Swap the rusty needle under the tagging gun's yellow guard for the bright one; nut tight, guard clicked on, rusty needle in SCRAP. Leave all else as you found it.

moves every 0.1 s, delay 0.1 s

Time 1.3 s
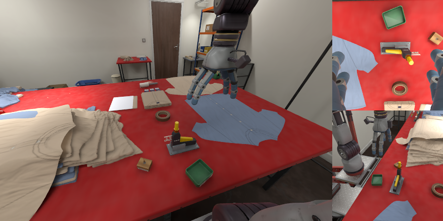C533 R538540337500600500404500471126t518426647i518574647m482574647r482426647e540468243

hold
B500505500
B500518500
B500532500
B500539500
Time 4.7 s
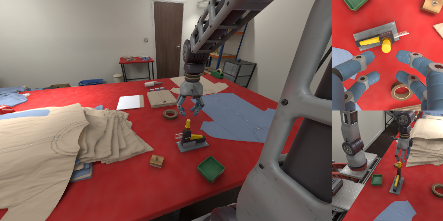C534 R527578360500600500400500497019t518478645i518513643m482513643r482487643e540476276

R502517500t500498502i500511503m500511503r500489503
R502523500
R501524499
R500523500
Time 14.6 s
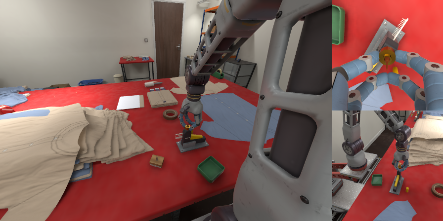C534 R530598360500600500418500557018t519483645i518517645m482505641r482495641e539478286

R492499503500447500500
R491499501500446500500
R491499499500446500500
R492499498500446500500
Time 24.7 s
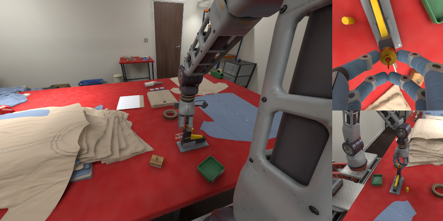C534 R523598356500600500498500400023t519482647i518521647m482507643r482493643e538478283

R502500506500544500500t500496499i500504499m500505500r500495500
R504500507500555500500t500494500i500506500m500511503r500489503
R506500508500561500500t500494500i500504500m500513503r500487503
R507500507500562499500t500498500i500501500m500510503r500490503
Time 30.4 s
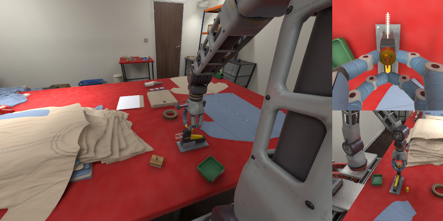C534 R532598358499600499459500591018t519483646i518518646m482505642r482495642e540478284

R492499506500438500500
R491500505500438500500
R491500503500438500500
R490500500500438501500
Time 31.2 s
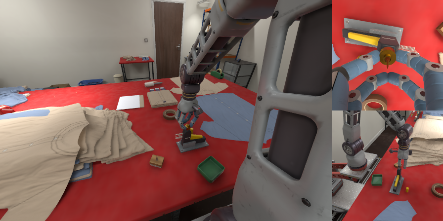C534 R525597359500600500423500436018t519484646i518518646m482505642r482495642e538478285

R496500492499439500500
R497500492500442500500
R499499494500462500500
R500499497500484500500
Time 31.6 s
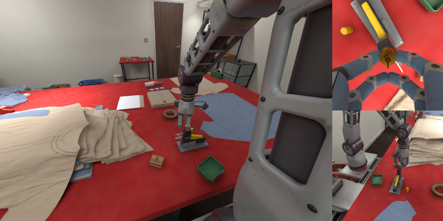C534 R523597356500600500494500400018t519484646i518518646m482505642r482495642e538478283

hold
hold
R500500500t499519491i501473488m500483491r500517491
R500500500500501500500t500507497i500490497m500494497r500506497
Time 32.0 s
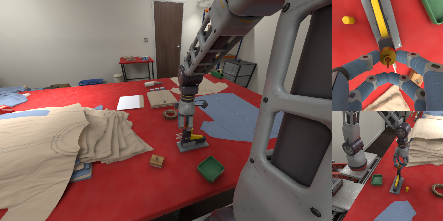C534 R523597356500600500500500400018t519484646i518518646m482505642r482495642e538478283

Rt500499500i500500501m500501500r500499500
R500500500500503500500i500501500
R500500502500514500500
R501500505500529500500t500500499i500500499m500500499r500500499
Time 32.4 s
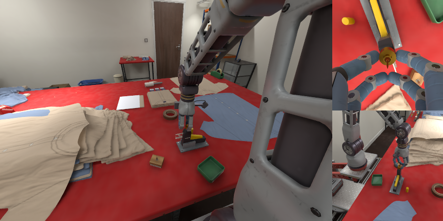C534 R523597356500600500492500400023t519481646i518520647m482507642r482493642e538478283

R502500507500544500500t500498500i500502500m500502500r500498500
R504500508500555500500t500495500i500505500m500509502r500491502
R506500507500561500500t500495500m500512503r500488503
R507500506500562500500t500497500i500502499m500512503r500488503
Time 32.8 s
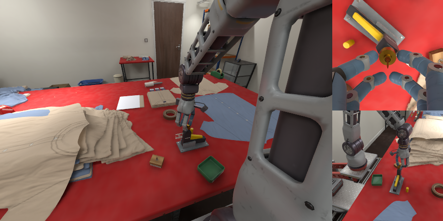C534 R525597359500600500429500430031t519477646i518524647m482514644r482486644e538478285

R508500504500562500500t500500501i500499500
R509500503500562500500i500499500m500505502r500495502
R509500501500562500500m500503501r500497501
R509500499500562499500
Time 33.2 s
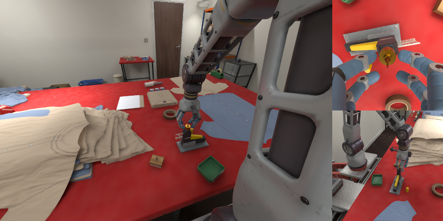C534 R528597360499600500400499509031t519477647i518524646m482522646r482478646e539479286

R509500496500562499500
R508500495500562500500
R507500493500562500500
R505500492500562500500
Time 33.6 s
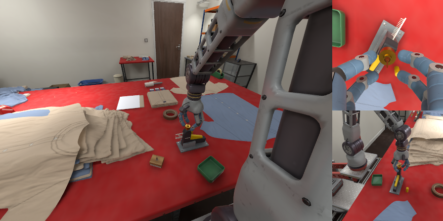C534 R531597358500600500442500582031t519477647i518524646m482523646r482477646e540478284

R503500491500561500500
R501500491500561500500
R499500491500562499500
R497500491500562499500
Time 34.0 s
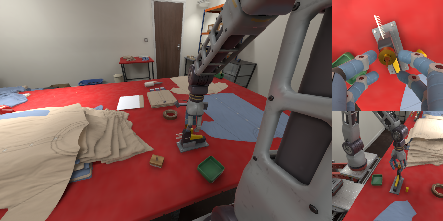C534 R532597355499600500514500599031t519477647i518524646m482523646r482477646e540477282

R495500492500562500500
R494499493500562500500
R492500495500562500500
R491500496500562500500
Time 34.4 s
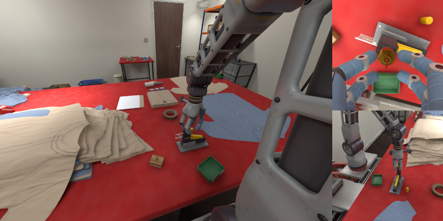C534 R530597352500600500590500544031t519477647i518524646m482523646r482477646e540477279

R490500498500562500500
R491500500500562500500
R491500503500562500500
R492500505500562500500
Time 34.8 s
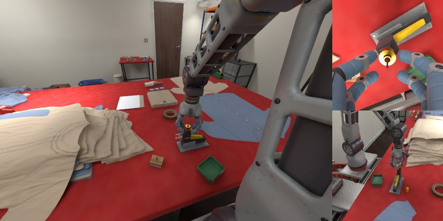C534 R527597352500600500595500470031t519477647i518524646m482523646r482477646e539477279

R493500506500562499500
R494500507500558499500
R496500505500538500500
hold
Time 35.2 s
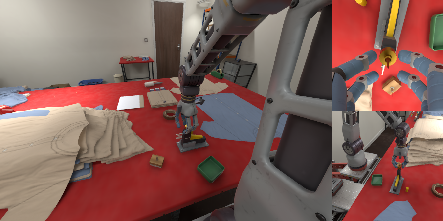C534 R524597354500600500540500408031t519477647i518524646m482523646r482477646e538477282

R500500500500503500500
hold
hold
Rt500503499i500499500m500499500r500501500
Rt500506499i500495500m500495500r500505500
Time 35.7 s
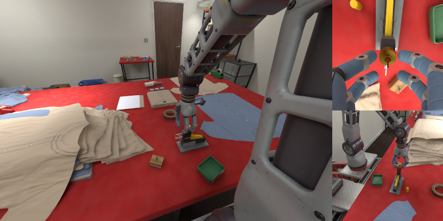C534 R524597354500600500537500407031t519477647i518524646m482523646r482477646e538477282

Ri500492500m500492500r500508500
Rt500504500i500495500m500495500r500505500
Rt500499500i500501500m500495500r500505500
Rt500504499i500492498m500494498r500506498
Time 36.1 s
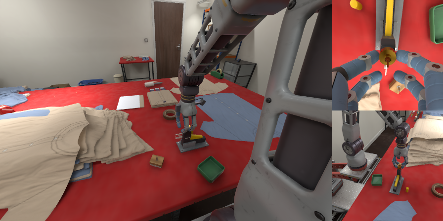C534 R524597354500600500537500407023t519481647i518520647m482517646r482483646e538477282

Rt500514494i500478491m500482492r500518492
Rt500523490i500467484m500472485r500528485
R500500500500497500500t500524488i500465481m500474485r500526485
R501500498500485500500t500525488i500464481
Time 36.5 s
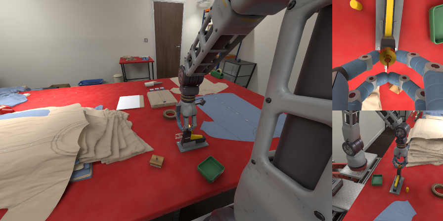C534 R524597354500600500538500407019t519483646i518518646m482505642r482495642e538477282

R502500496500471500500
R504499494500456500500t499524489
R506499494500445501500t499521491i500468484m500481490r500519490
R508499495500439501500t499523489i500466482m500480488r500520488
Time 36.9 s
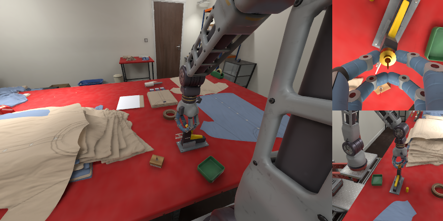C534 R525597353500600500575500434018t519483646i518518646m482505642r482495642e538477280

R509500496500438500500t500524488i500465481m500478487r500522487
R509500498500438500500
R509499500500438500500
R509499502500438500500
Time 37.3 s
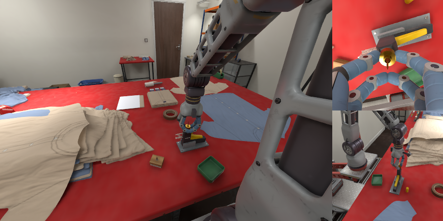C534 R529597352499600500597501525018t519483646i518517646m482505642r482495642e540477279

R509500504500438500500
R508500506500438500500
R506499508500438500500
R504499509500438500500
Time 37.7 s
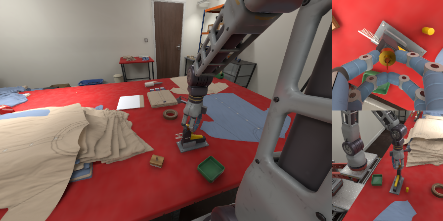C534 R532597354499600500544500590018t519483646i518517646m482505642r482495642e540477280

R503500510500438500500
R501500510500438500500
R499499510500438500500
R496499509500438500500
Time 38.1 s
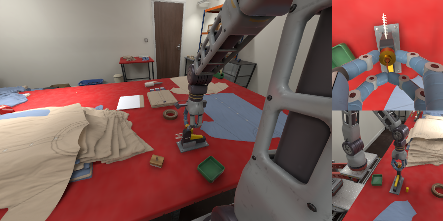C534 R532597357500600499460500591018t519483646i518517646m482505642r482495642e540478283

R495499508500438500500
R493499507500438500500
R492499506500438500500
R491499504500438500500
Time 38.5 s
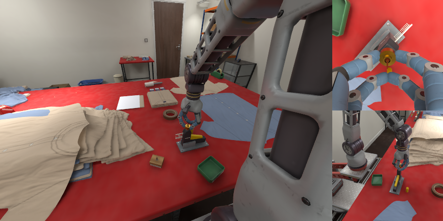C534 R529597360500600499404500529018t519483646i518517646m482505642r482495642e539478286

R491499502500438501500
R491499500500438501500
R491499498501438500500
R492500496501438500500
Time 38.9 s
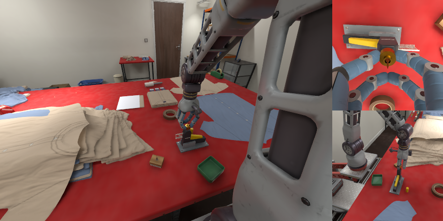C534 R526597359500600500416500446018t519484646i518517646m482505642r482495642e538478285

R493499495500442500500
R496498497500462500500
R498497499500484500500
hold
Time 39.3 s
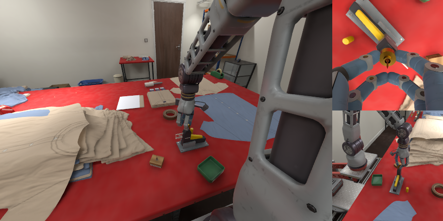C534 R524597358500600500458500409017t519484646i518517646m482505642r482495642e538478284

hold
R499499501
hold
Rt499518492i501473487m500483491r500517491
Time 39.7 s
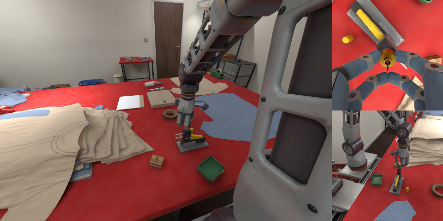C534 R524596358500600500458500409017t519484645i518517646m482505642r482495642e538478284

Rt500506498i500490497m500494498r500506498
Rt500499500i500500501m500500501r500500501
Ri500501500m500500499r500500499
R499500501500503500500m500500499r500500499
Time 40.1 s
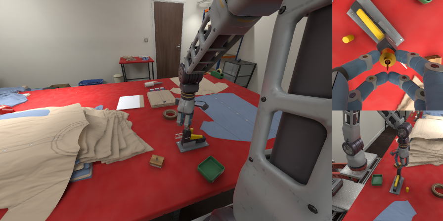C534 R524596358500600500458500409021t519482646i518519647m482507643r482493643e538478284

R500500503500514500500t500500499i500500499m500500499r500500499
R501500504501527500500t500498500i500502500m500502500r500498500
R503500505501541500500t500494500i500504499m500509501r500491501
R505501505500551500500t499493501i500505500m500512503r500488503
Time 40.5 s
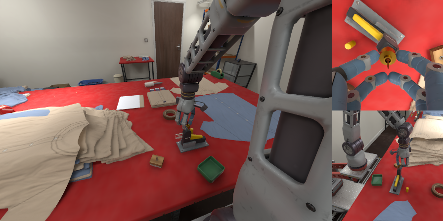C534 R524596359500600500436500423025t519480646i518521647m482508643r482492643e538478284

R507502505500556500500t499496501i500503500m500512503r500488503
R508502503500557500500t499500500i500501500m500508502r500492502
R508501501500556500500i500499500m500505501r500495501
R508501500500556500500t500501500m500503501r500497501
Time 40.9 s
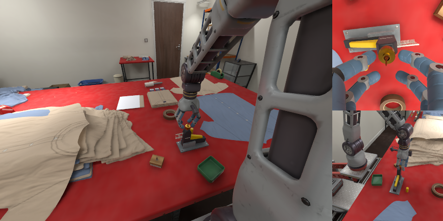C534 R527597361500600500401500490033t518476646i518524647m482521646r482479646e538479286

R508500498500557500500
R508500496500557500500
R507500495500557500500
R506500494500557500500
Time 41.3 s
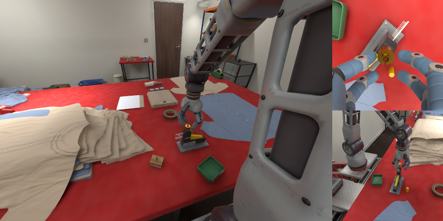C534 R530597359500600500430500571031t518476647i518523646m482523647r482477647e539478285

R504500493501557500500
R503500492501553500500
R501500495500535500500
R501500498
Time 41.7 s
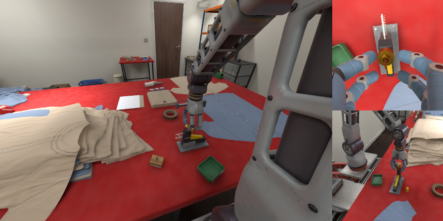C534 R532597357500600500491500600031t518476647i518523646m482523647r482477647e540478282

hold
hold
Rt500503500i500497500m500497500r500503500
Rt500507500i500493500m500495500r500505500
Rt500505500i500495500m500495500r500505500
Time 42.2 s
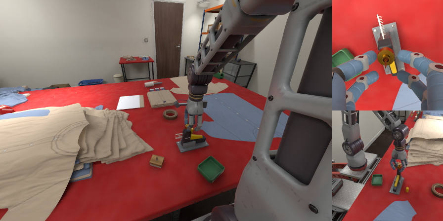C534 R532597357500600500493500600030t518477647i518523647m482523647r482477647e540478282

Rt500499500i500495500m500495500r500505500
Rt500499500i500499500m500495500r500505500
Rt500506498i500494498m500495498r500505498
Rt500516494i500482492m500483492r500517492
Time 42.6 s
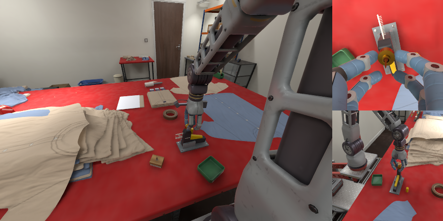C534 R532597357500600500492500600023t518479647i518518647m482516647r482484647e540478282

Rt500524489i500470484m500473485r500527485
R500500501500494500500t500525488i500466482m500474485r500526485
R500500503500482500500m500479488r500521488
R499500505500468500500t500525489
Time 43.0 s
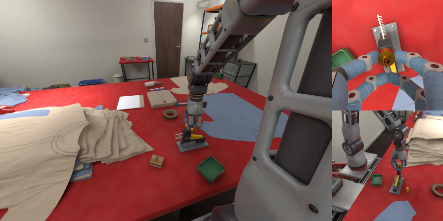C534 R532597357500600500490500599018t518482646i518516645m482505641r482495641e540478282

R498500506500456500500
R496500506500450500500
R495500506500447500500
R494499505500447500500
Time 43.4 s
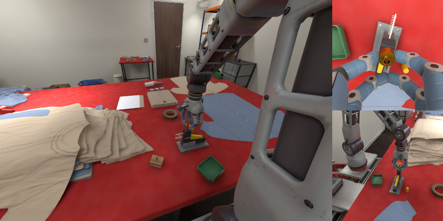C534 R531597359500600500432500573018t518483646i518516646m482505641r482495641e539478285

R493499504500447500500
R492500502500447500500
R492500501500447500500
R492500499500447500500
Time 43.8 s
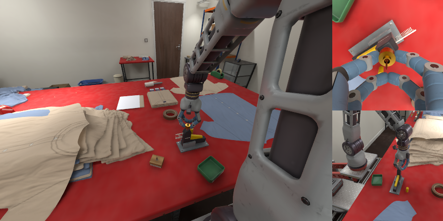C534 R528597360500600500400500507018t518483646i518517646m482505641r482495641e539478286

R492500498500447500500
R494499498500458500500
R497498499500478500500
R499497500
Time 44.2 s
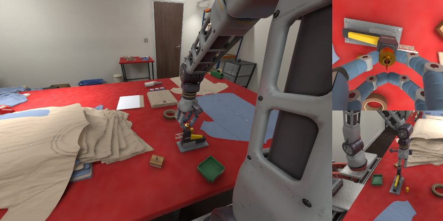C534 R525597360500600500414500450018t518483646i518517646m482505641r482495641e538478285

hold
R500499500
hold
hold
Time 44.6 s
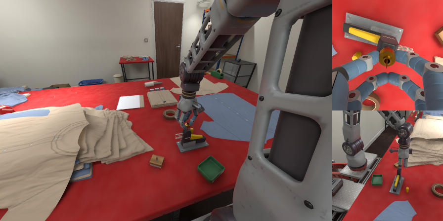C534 R525596360500600500417500445018t518483646i518517646m482505641r482495641e538478285

Rt500512496i500481493m500489495r500511495
Rt501500500i500499500m500499500r500501500
Rt500499500i500501500m500501500r500499500
R500500500500502500500
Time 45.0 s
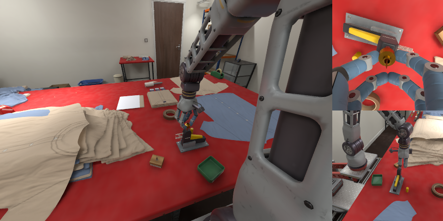C534 R525596360500600500416500445020t519482647i518517647m482506642r482494642e538478285

R502500501500512500500t499500499i500500499m500500499r500500499
R504501501500525500500t500500499i500500499m500500499r500500499
R506502501500538500500t500496499i500504499m500505500r500495500
R507502501500547500500t500494500i500505500m500511503r500489503
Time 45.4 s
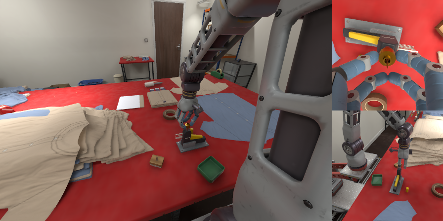C534 R526596360500600500406500466024t518480646i518520646m482508642r482492642e538478285

R509502500500552500500t500496501m500512504r500488504
R509502499500553500500t500499501i500502501m500510504r500490504
R508501497500553500500t500501501m500506502r500493502
R507501496500553500500m500504501
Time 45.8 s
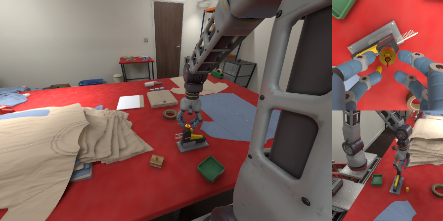C534 R529597360500600500407500536033t518475647i518524646m482520646r482480646e539478285

R506500495500553500500t500501500i500499500
R505500494500553500500
R504500493500553500500
R502500493500550500500m500501500
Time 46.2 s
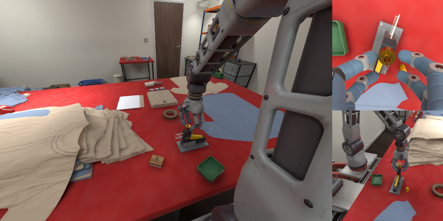C534 R532597358500600500456500590031t518476647i518524647m482523646r482477646e540478283

R501500495500532500500
R500500498500513500500
hold
hold
